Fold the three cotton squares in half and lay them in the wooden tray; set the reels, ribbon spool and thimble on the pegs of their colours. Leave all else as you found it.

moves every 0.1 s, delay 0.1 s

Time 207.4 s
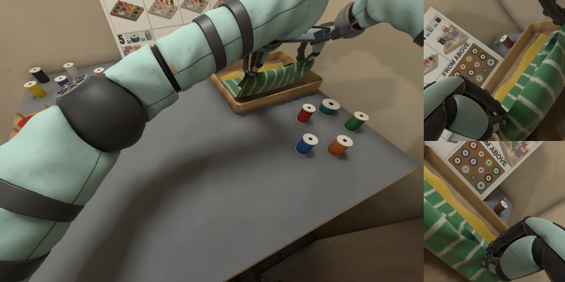C554 R563557364498600506467494594000t514537603i518549606m505548605e599529273 L523556347499600506517506402000t513463602i519453605m503453604e465532282 E500528

R494501511 L493502511501500501500
R495503506 L495504506
R498505501 L498505500
R501506496 L500506494
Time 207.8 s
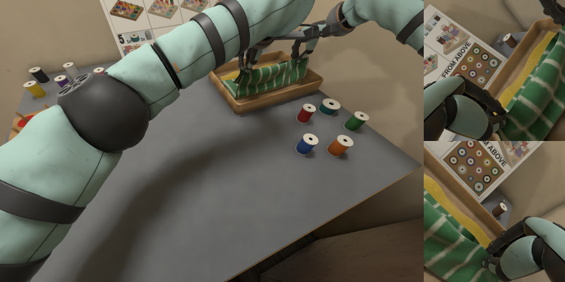C554 R561559368498600507466493594000t514537603i518549606m505548605e595530275 L521558352498600507517507402000t513463602i519453605m503453604e466533282 E500528

R502507492 L502507490
R502507490 L502509489
R502507490 L502509489
R502508491 L502509490
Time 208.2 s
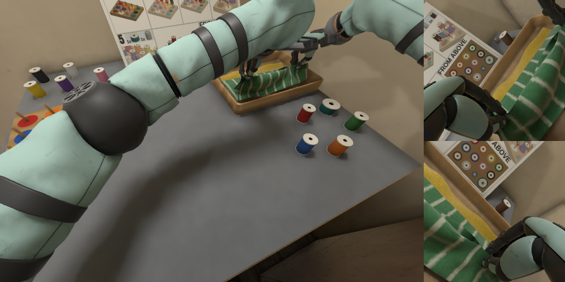C554 R562563365498600507467493594000t514537603i518549606m505548605e600532272 L522562349498600507517507402000t513463602i519453605m503453604e464536283 E500528

R502508492 L502510492
R501508493 L501510492
R501508494 L500510493499500499500
R501507495 L500508494e500503501
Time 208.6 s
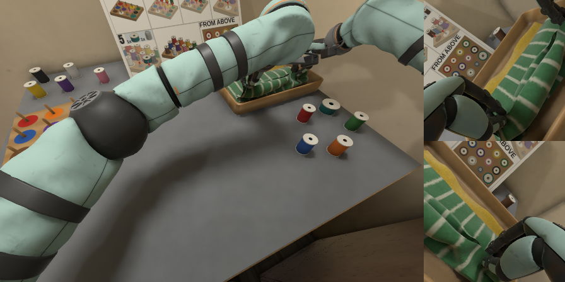C554 R563568363498600507467493594000t514537603i518549606m505548605e603534270 L524567346498600507517507402000t513463602i519453605m503453604e463540283 E500528

R501506496 L500507495
R500504497 L499505497
R500502497 L499503498
L499501498t505470481
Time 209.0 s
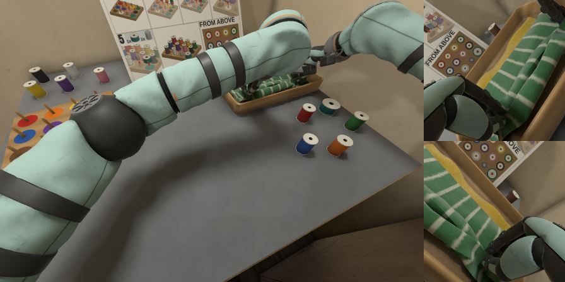C554 R564570362498600507467493594000t514537603i518549606m505548605e604535269 L524570344499600506517507402000t513463602i519453605m503453604e463541284 E500528

hold
hold
hold
R498497500 L498497499m501510495
R497496502 L497496501
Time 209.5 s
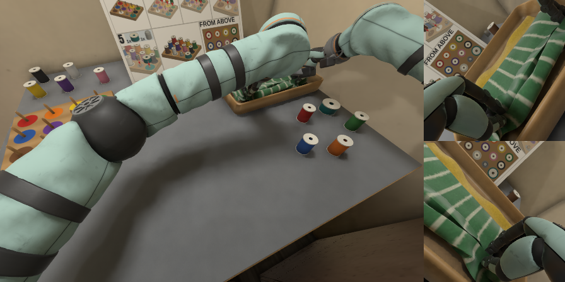C554 R564571361498600507467493594000t514537603i518549606m505548605e604535269 L524571344499600506517506402000t513462602i519453605m503453604e462541284 E500528

R497496503499500500500 L495496504
R497495504 L494495505501500500500
R496495505 L495495505
R496496505 L495496505
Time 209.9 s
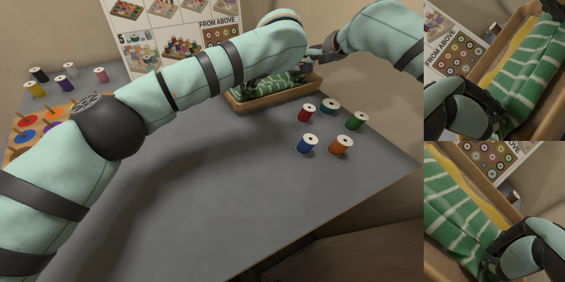C554 R563570363498600506466494594000t514537603i518549606m505547605e602534271 L523570346499600507517507402000t513462602i519453605m503454604e462540284 E500528

R497496505 L495496506
R497496505 L495496506
R497496504 L495497504
R497497503501500500500 L496497503
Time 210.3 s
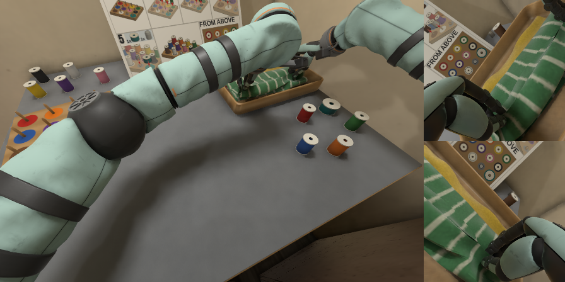C554 R562569366498600506466494594000t514537603i518549606m505547605e598534274 L521569350499600507517507402000t513462602i519453605m503454604e463539284 E500528

R498497502 L497497503
R499498501 L498498501
R499498500 L498498499
hold
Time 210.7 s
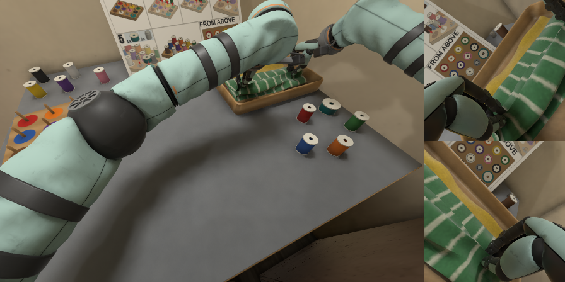C554 R562568368498600506466493594000t514537603i518549606m505548605e597535274 L521568352499600507517507402000t513462602i519453605m503454604e463539283 E500528

hold
hold
R499495498 L499495497
R499493497 L499492497
R500490496 L500489496
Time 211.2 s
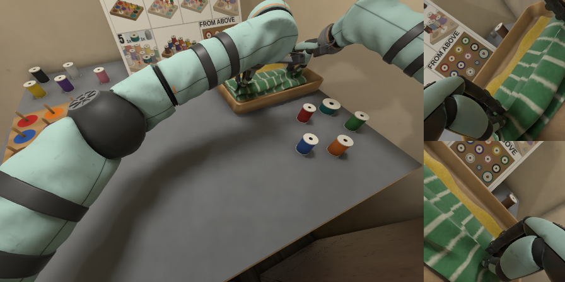C554 R562568368498600506466493594000t514537603i518549606m505547605e597534274 L521567351499600507517507402000t513462602i519453605m503454604e463538283 E500528

R501488495 L500487494
R501488494 L500486493
R501488494 L501487493
R501489494 L501487493
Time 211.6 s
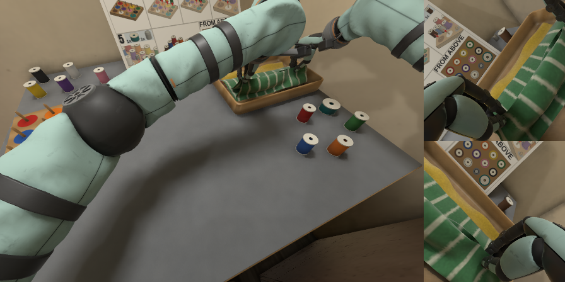C554 R562564366498600507466493594000t514537603i518549606m505547605e599532273 L521562350499600507517507402000t513462602i519453605m503454604e464536283 E500528

R501489493 L502487492
R501489493 L502486492i497527485
R502489492 L502486491t505470481
R503490491 L501488490
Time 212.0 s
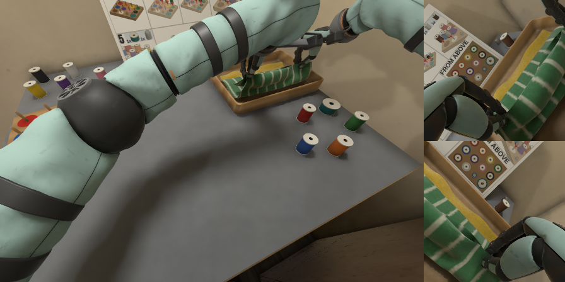C554 R563559364498600507466493594000t514537603i518549606m505547605e601530271 L523557347499600507517507402000t513462602i518453606m503456603e464533283 E500528

R502492491 L501491490
R502496491 L502496490
R502501491 L502502490t505470480
R503506491 L502507490
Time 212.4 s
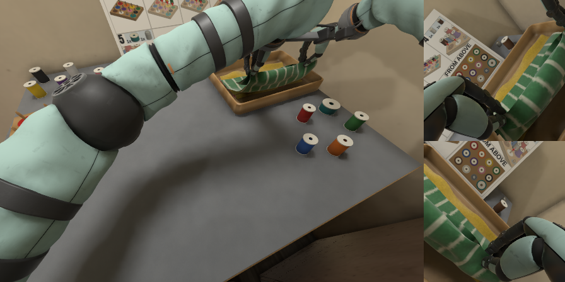C554 R565558360498600507466493594000t514537603i518549606m505547605e604530269 L524555344499600507517507402000t513462602i518452606m503456603e464533283 E500528

R502508491 L502510491
R502509493 L502511492499501500500
R501510495e502503499 L501511494
R500509497 L499512496e499506501
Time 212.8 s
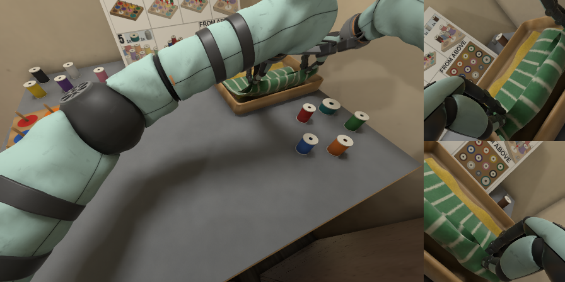C554 R566562357498600507467493594000t514537603i518549606m505547605e607531266 L526560341499600507516507402000t513461602i518452606m503456603e463537283 E500528

R499509498 L498511498
R499509499 L498510499
R498508501 L498511499
R498508503 L498511501
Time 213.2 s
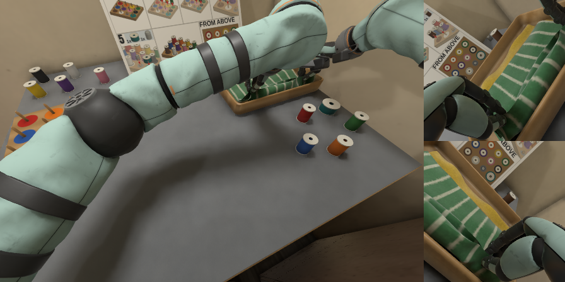C554 R566566357498600507466493594000t514537603i518549606m505547605e607532266 L525565340499600507516507402000t513461602i518452606m503456603e462538284 E500528

R497507504 L496510504
R495503506 L495505507
R495500507 L494500509
R495498508 L494498509
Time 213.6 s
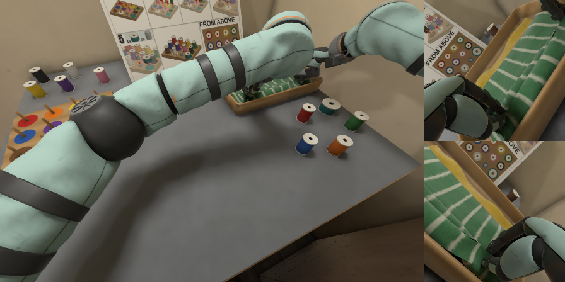C554 R565570360498600506466493594000t514537603i518549606m505547605e605534268 L524570343499600506516507402000t513461602i518452606m503456603e462541284 E500528

R495496507 L493497510
R496496506 L494496508
R496496505 L495496506
R497496504 L496497505
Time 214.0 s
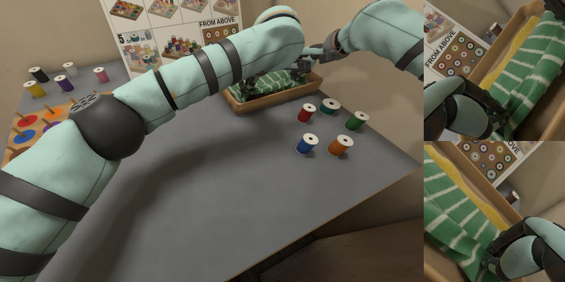C554 R563569364498600506466493594000t514537603i518549606m505547605e601534271 L522569348499600506516506401000t513461602i518452606m503456603e462540284 E500528

R497497503 L497497503
hold
L498497498501500500500
L498498498
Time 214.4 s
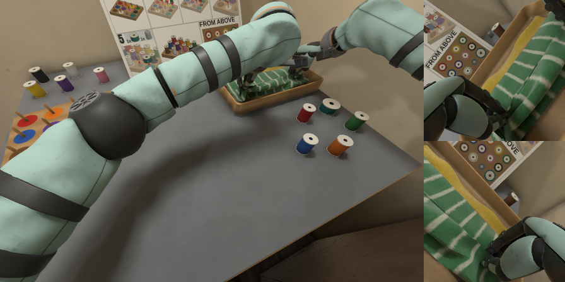C554 R563569365498600506466493594000t514537603i518549606m505547605e600534272 L522569349499600506516507402000t513461602i518452606m503456603e463539283 E500528

hold
hold
R499498500 L498498500
R498498501 L497498502
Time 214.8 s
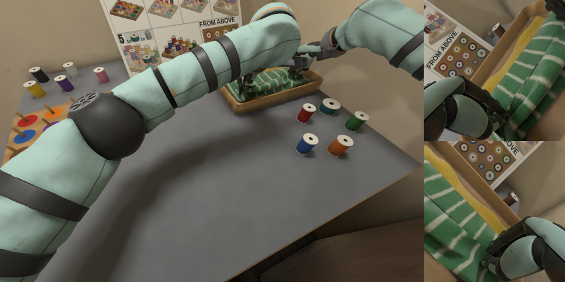C554 R563569365498600506466493594000t514537603i518549606m505547605e600534272 L521569350499600507516507402000t513461602i518452606m503456603e463539284 E500528

R498498503 L495498504
R497498504 L494498506
R497498504 L494498507500499500500
R498498504 L494498506
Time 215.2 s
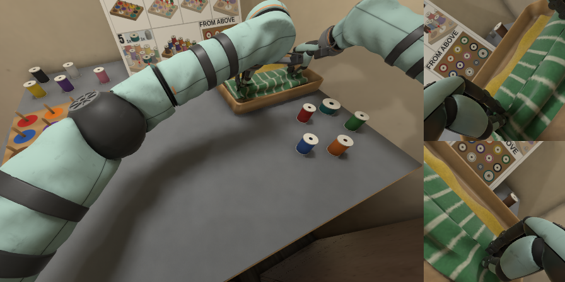C554 R562569367498600506466493594000t514537603i518549606m505547605e598535274 L520569353499600507516507402000t513461602i518452606m503456603e463539283 E500528

R498498503 L495498505
R497498502 L495498504
R498498502 L496498502
R499498501 L497498501
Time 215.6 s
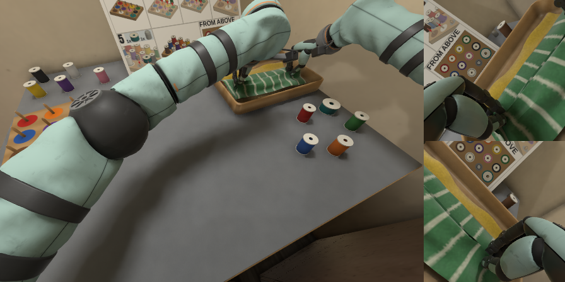C554 R561569369498600506466493594000t514537603i518549606m505547605e595535275 L518568356498600507517507402000t513461602i518452606m503456603e464538283 E500528

hold
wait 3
Rt503528483i498474487m499491495 Lt504474484i497525487m501506497
Rt501511494i499488494m498499498 Lt502490495i499511495m501498500
Rt499490501i500505499m498509500 Lt500511501i499494499m500488502
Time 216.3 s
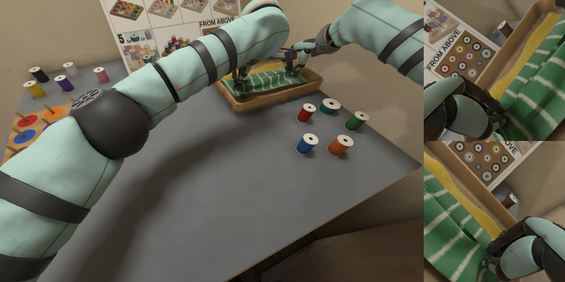C554 R561569369498600506466493594000t514537603i518549606m505548605e595535276 L518568356498600507517507402000t514462602i519452606m503455603e465538283 E500528

Rt499482502i500511500m499512501 Lt499519502i499488499m500486501
Rt499480502i500513500m500511501 Lt499522502i499487499m500487501
Rt499488501i500508500m500505500 Lt499513502i500491501m500494501
Li500497501
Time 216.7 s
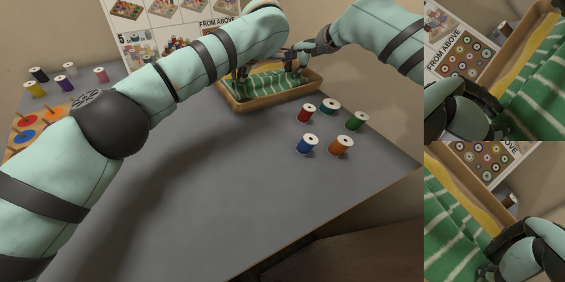C554 R562569369498600506466493594026t513520604i518559605m503560605e595535276 L518568356498600507517507402026t513479604i518441605m503440605e465538283 E500528

Rt500500501 Lt500500501
R498496498 L498497497500500499500t500499500i500501500
R498493498500501500500t500501500 L498494497
R498489498 L498490497
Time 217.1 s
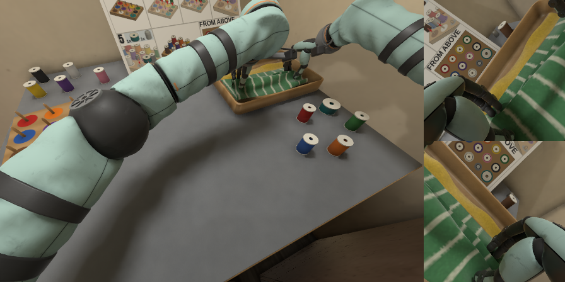C554 R561568369498600506467493594029t513519605i518560605m503560605e595534276 L518568356499600507517507402029t513481605i518440606m503440606e464538283 E500528

R499485498 L499486497
R499486496 L500486496
R499491495 L501492495
R500496494501501500500 L501497493
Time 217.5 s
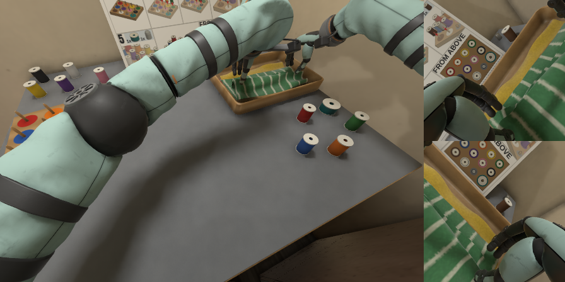C554 R561564369498600506467493594028t513519604i518560605m503560605e595532275 L519563356499600507517507402029t513481605i518440606m503440606e465535283 E500528

R500498493 L502498491
R500498491500501500500 L504498489
R500498488 L506498486500499500500
R501498487500501500500 L506498485
